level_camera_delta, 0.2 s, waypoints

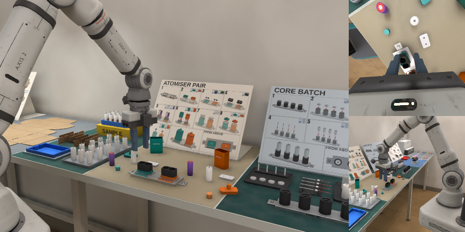R -112 319 988, 0 100 -1, 75 1 67, 34. Base. Camera 1208, 0 21 98, 100 0 0

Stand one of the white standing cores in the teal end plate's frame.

R477494550501533499500
